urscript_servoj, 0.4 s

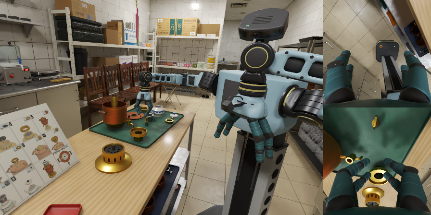R joints 113 110 -108 111 -92 92 44, 331 -503 135, 7 7 -99, -75 66 0, 29, tips 19 -23 131, 19 22 131, -19 23 131, -19 -23 131. L joints 123 59 -97 123 -64 98 -25, 361 195 285, 0 0 -100, 0 -100 0, 112, tips 19 66 131, 19 -66 131, -19 -66 131, -19 66 131. Torso joints 672. Base. Camera 765 452 510, -48 -82 -31, -87 49 5
servoj([1.9792, 1.9222, -1.8934, 1.9459, -1.6069, 1.6039, 0.7695]) # right
rq_move(188) # right
set_thumb([0.019, -0.023, 0.131]) # right
set_index([0.019, 0.022, 0.131]) # right
set_middle([-0.019, 0.023, 0.131]) # right
set_ring([-0.019, -0.023, 0.131]) # right
servoj([2.1542, 1.0287, -1.7016, 2.1483, -1.1143, 1.7162, -0.4362]) # left
rq_move(0) # left
set_thumb([0.019, 0.066, 0.131]) # left
set_index([0.019, -0.066, 0.131]) # left
set_middle([-0.019, -0.066, 0.131]) # left
set_ring([-0.019, 0.066, 0.131]) # left
set_torso([0.672])
set_base([0.000, 0.000, 0.0000])

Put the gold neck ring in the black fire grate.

servoj([1.9429, 2.1531, -1.7723, 1.8423, -1.6811, 1.7083, 0.4282]) # right
set_ring([-0.019, -0.022, 0.131]) # right
servoj([2.1533, 1.0275, -1.7025, 2.1481, -1.1164, 1.7153, -0.4360]) # left
set_base([0.000, 0.000, 0.0003])
